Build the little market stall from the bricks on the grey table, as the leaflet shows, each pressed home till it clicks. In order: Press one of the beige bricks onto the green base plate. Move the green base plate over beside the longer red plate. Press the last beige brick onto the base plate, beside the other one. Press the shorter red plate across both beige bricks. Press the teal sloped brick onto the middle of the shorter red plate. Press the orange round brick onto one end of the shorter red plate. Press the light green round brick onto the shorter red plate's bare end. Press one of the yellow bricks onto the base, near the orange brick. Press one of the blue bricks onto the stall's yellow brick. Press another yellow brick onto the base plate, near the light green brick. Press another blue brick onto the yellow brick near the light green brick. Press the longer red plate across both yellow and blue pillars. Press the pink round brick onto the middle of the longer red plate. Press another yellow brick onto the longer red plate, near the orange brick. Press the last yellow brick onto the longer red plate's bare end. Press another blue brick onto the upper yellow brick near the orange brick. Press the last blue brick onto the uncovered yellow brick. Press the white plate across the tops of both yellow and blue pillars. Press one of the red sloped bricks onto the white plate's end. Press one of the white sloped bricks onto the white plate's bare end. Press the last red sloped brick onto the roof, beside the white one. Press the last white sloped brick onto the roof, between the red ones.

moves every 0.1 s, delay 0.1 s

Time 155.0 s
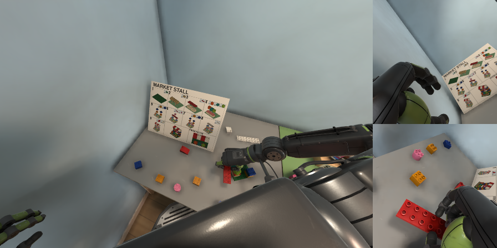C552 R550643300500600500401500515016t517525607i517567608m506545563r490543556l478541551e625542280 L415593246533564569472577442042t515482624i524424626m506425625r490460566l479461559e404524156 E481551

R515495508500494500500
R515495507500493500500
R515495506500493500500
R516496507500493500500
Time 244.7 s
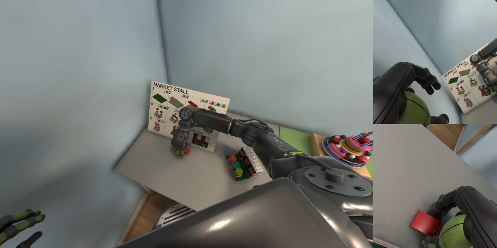C552 R499657330507599514457516411028t515525624i524568625m506568625r490540566l479539559e568598314 L415593246533564569472577442042t515482624i524424626m506425625r490460566l479461559e404524156 E481551

R501498500t504537484i498483494m499483492
R501488500m499482492r500500497l500500497
R503477500500501500500t504536485i497480494m499480492r500500497
R510474499500508500500l500500498
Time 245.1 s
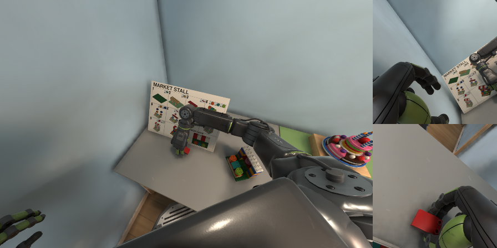C552 R499653330507599514457516411026t515528624i524568625m506568625r490540562l479539556e568598314 L415593246533564569472577442042t515482624i524424626m506425625r490460566l479461559e404524156 E481551

R518477498500517500500r500500497l501501498e529490497
R527480497499525500500
R532483497499529500500t504536484i498480493r500501497l500501498
R534485497499530500500
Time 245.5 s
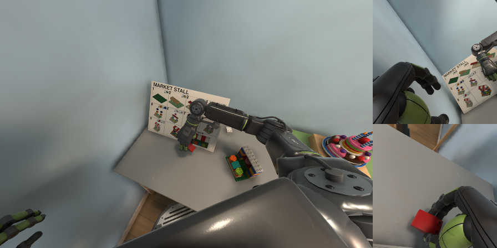C552 R509643329511599511429516431026t515527624i523568625m506568625r491540559l479540553e585593311 L415593246533564569472577442042t515482624i524424626m506425625r490460566l479461559e404524156 E481551

R534486497500531500500l500500498
R533486497500531500500
R533487497499531500500r499501499l500501498
R533488497499531501500
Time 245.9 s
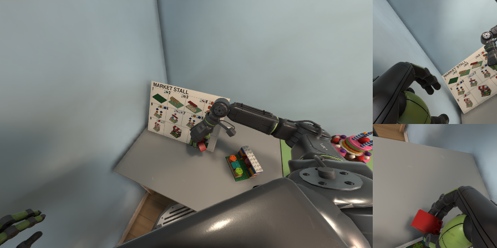C552 R524637327515599505406516471025t515527624i523568625m506568625r490541557l479541552e604585301 L415593246533564569472577442042t515482624i524424626m506425625r490460566l479461559e404524156 E481551

R533488497499531500500
R534489497499531500500r500501499
R533489497500531500500
R533490497500531500500
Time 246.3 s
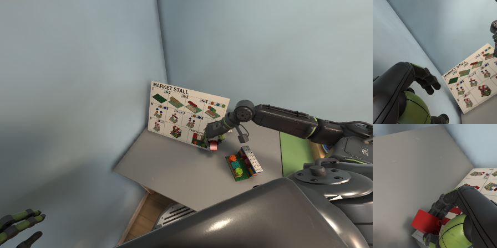C552 R539632326515599498403515517025t515527624i523568625m506568625r490542556l478542551e619569289 L415593246533564569472577442042t515482624i524424626m506425625r490460566l479461559e404524156 E481551

R533491497499531500500
R533491497499531500500
R534492497499531500500
R534492497499531500500e503454478
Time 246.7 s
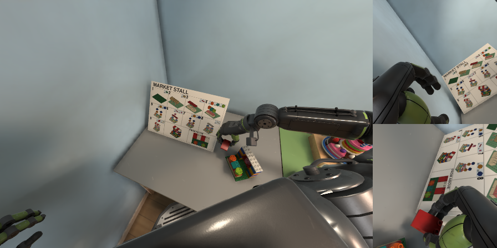C552 R554628324513599491421515559025t515527624i523568625m506568625r490542556l478542551e626546279 L415593246533564569472577442042t515482624i524424626m506425625r490460566l479461559e404524156 E481551

R533493498499531500500
R533493498499532500500
R533494497499531500500
R530497498499530500500
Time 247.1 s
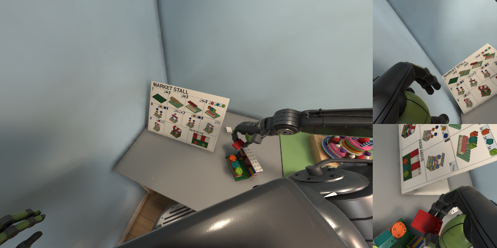C552 R568625322507599486456515589025t515527624i523568625m506568625r490542556l478542551e626531269 L415593246533564569472577442042t515482624i524424626m506425625r490460566l479461559e404524156 E481551

R524501499499527500500
R516509500500516500500
R509515500
R503511501499501499500
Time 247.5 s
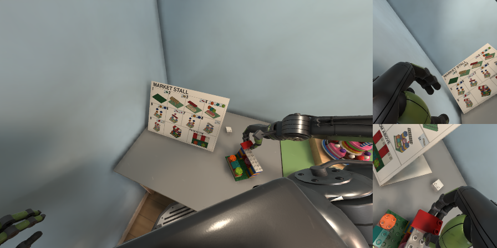C552 R576628321503599485480515597025t515527624i523568625m506568625r490542556l478542551e626531266 L415593247533564569472577442042t515482624i524424626m506425625r490460566l479461559e404524156 E481551

hold
R499500500500500500500
hold
hold
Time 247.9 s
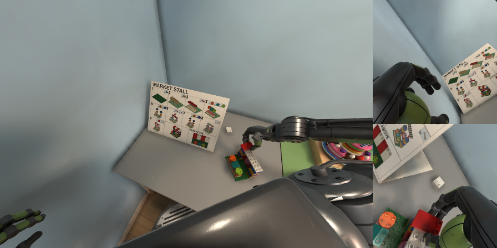C552 R576629321503599485480516597025t515527624i523568625m506568625r490542556l478542551e627532266 L415593246533564569472577442042t515482624i524424626m506425625r490460566l479461559e404524156 E481551

hold
hold
R499500502
R499499503
R499499502
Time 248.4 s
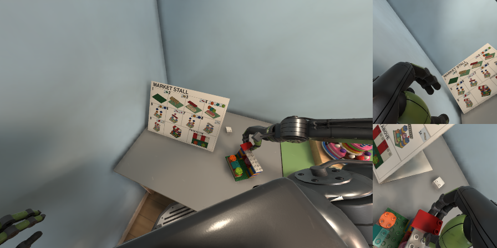C552 R576629322503599485480515597025t515527624i523568625m506568625r490542556l478542551e627532267 L415593246533564569472577442042t515482624i524424626m506425625r490460566l479461559e404524156 E481551

Rt503536485r500501500
hold
hold
R499501499503500499500
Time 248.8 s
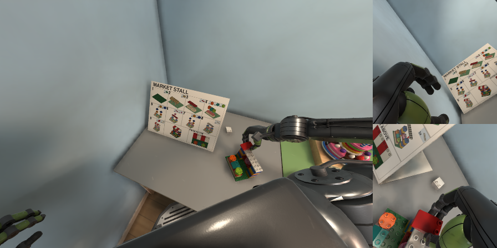C552 R576629322503599485480516597025t514527624i523568625m506568625r490543556l478542551e627532267 L415593246533564569472577442042t515482624i524424626m506425625r490460566l479461559e404524156 E481551

R499502498505499498500
R498502499504499499500
R499502500
R499502501
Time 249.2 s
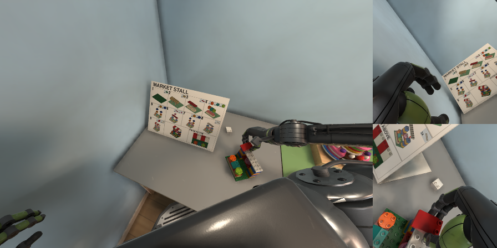C552 R576630321505599490480511597025t514527624i523568625m506568625r490543556l478542551e627533266 L415593246533564569472577442042t515482624i524424626m506425625r490460566l479461559e404524156 E481551

hold
hold
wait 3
R500499500
hold
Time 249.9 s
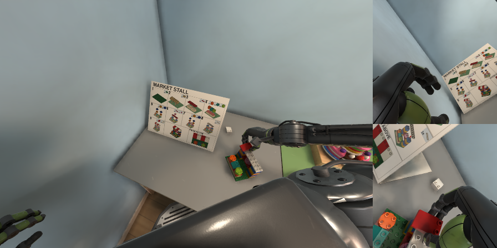C552 R576630321505599490480511597025t514527624i523568625m506568625r490543556l478542551e627533266 L415593246533564569472577442042t515482624i524424626m506425625r490460566l479461559e404524156 E481551

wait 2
R499500500
R499501500501500500500
R499502501
R500504501
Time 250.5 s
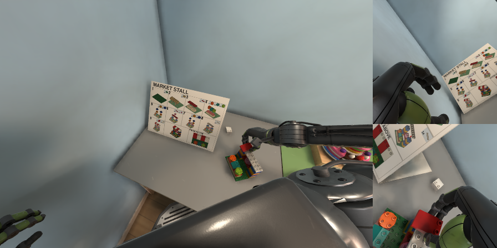C552 R576631321505599491480510597025t514527624i523568625m506568625r490543556l478542551e627534266 L415593246533564569472577442042t515482624i524424626m506425625r490460566l479461559e404524156 E481551

R500507500
R500510500499500500500
R501512499
R501511499
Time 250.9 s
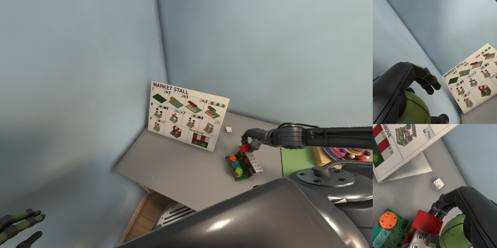C551 R576633321505600491479510597025t514527624i523567625m506567625r490543556l478542551e627535267 L415593247533564569472577442042t515482624i524424626m506425625r490460566l479461559e404525157 E481551

R501511499498501500500t505537483i498482494m500482492
hold
R501506499499500500500
R500502499
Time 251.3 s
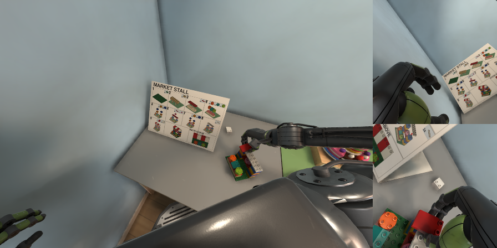C551 R576633322505599491480510597025t514527624i523567625m506567624r490543556l478542551e628535268 L415593247533564569472577442042t515482624i524424626m506425625r490460566l479461559e404525157 E481551

R500501499
hold
hold
R500500500t503529490i498486496m499486495
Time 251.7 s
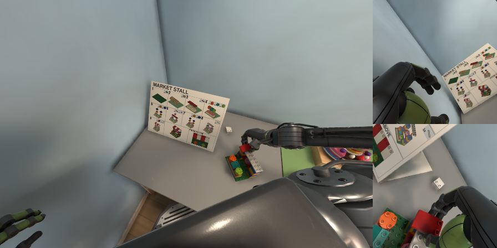C552 R576632321505599491480510597025t514527624i523567625m507567624r490543556l478542551e627535267 L415593247533564569472577442042t515482624i524424626m506425625r490460566l479461559e404524156 E481551

Rt501510498i499495499m500495499
R500499500t500499500i500501500m500501500
R500497500t500497500i500503500m500503500
R500488501t500496500i500505500m500505500
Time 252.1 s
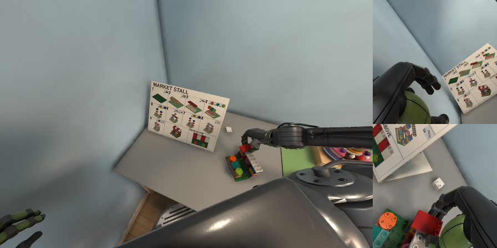C552 R576632321505599491480510597028t514525624i523568625m507568625r490543556l478542551e627535267 L415593246533564569472577442042t515482624i524424626m506425625r490460566l479461559e404524156 E481551

R500478503500499500500t500492500i500509500m500508500r500499502l500499504
R498477509500492500500t501493500i500505500m500505500r500498506l500499503
R496482518501485500500t501497500m500502500r500499504l501498506
R496494526501478501500l500499503
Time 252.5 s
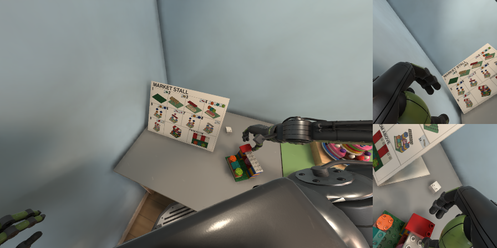C552 R575624323506599491472510595043t515517624i523576625m507576625r490541560l478541554e626528265 L415593247533564569472577442042t515482624i524424626m506425625r490460566l479461559e404524156 E481551

R496505530501474502500r500498503
R496509529502476502500r500498504l500500502e494502527
R497509524502481502500e496507521
R497508521502483501500r500500502e500516515
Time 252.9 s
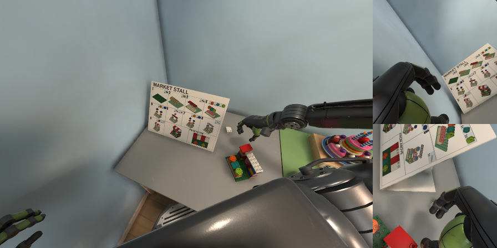C552 R574625334506600494444508582042t515518624i523576625m507575625r490540563l478540557e623527274 L415593247533564569472577442042t515482624i524424626m506425625r490460566l479461559e404525156 E481551

R497509521502482501500r500501501l500500502
R496512525502479501500r500501501
R495515528501476502500l501500501
R495518531501473502500r500500501
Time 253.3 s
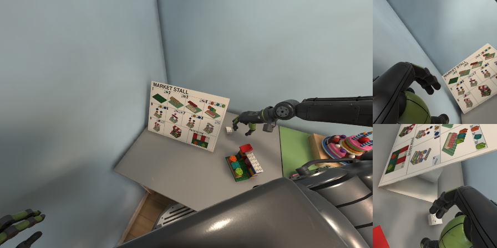C552 R572630344505600498423505564042t515518624i523576625m507575625r490540565l478539559e625540279 L415593246533564569472577442042t515482624i524424626m506425625r490460566l479461559e404524156 E481551

R495521535502471502500
R495524533502472502500
R495524527501474501500
R496522518500483501500
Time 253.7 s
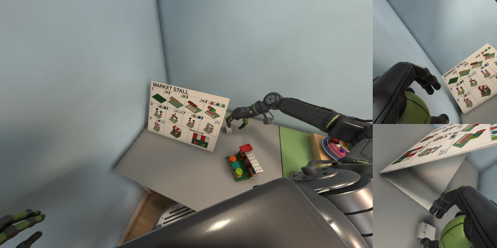C552 R570639357501600500404501528042t515518624i523576625m507575625r490540566l479540559e620571287 L415593246533564569472577442042t515482624i524424626m506425625r490460566l479461559e404524156 E481551

R497520508500493500500
R500513502
R500505500
hold
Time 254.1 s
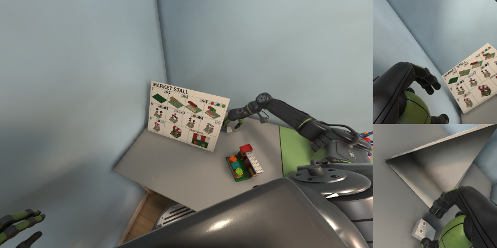C552 R569648362500600500401500512042t515518624i523576625m507575625r490540566l479540559e612582293 L415593246533564569472577442042t515482624i524424626m506425625r490460566l479461559e404524156 E481551

hold
R500507501500501500500
R500515501
R500518500500501500500
